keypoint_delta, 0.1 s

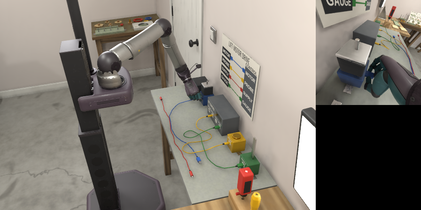R 194 1012 1521, 39 92 5, 14 -1 -99, 4, tips 15 33 106, 18 60 108, 6 46 63, -10 43 56, -22 42 50. Base. Camera 1044, -4 56 83, 100 7 0

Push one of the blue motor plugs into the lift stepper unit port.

R498500499501500495500500504t501500500i500499500m500500500r500500500l501500500 B500500500
